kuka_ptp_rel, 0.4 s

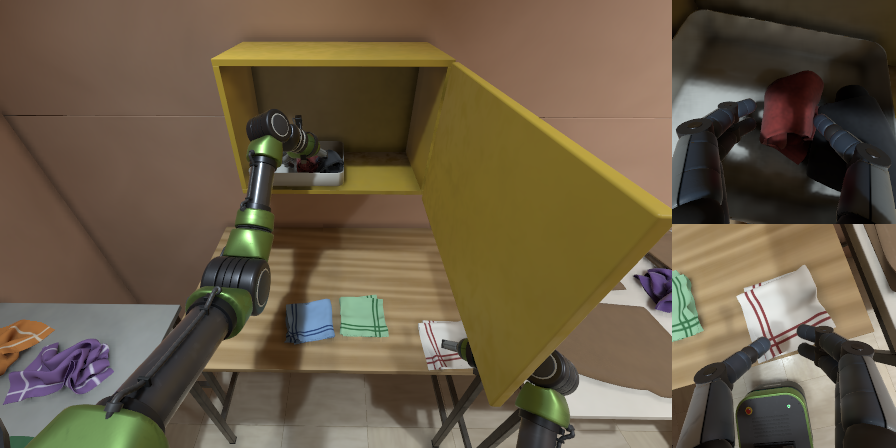R joints 19 -3 121 51 -95 81, 526 -256 868, 53 3 -85, -10 -99 -9, 29, tips 0 -24 145, 12 22 146, -12 22 146. L joints 2 62 65 32 -79 92, 897 207 1174, 69 16 -71, 22 -98 0, 63, tips 0 42 145, 12 -38 147, -12 -39 147. Torso joints 558. Base. Head 7 39. Camera 120 11 1575, 77 10 -63, 13 -99 0

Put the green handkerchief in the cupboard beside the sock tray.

L: PTP_REL {A1 -0.50, A2 -1.22, A3 7.89, A4 -0.21, A5 -4.65, A6 2.59}
L: GRIP(62.1)
L: SET_thumb({thumb_x 0.0, thumb_y -1.2, thumb_z 0.2})
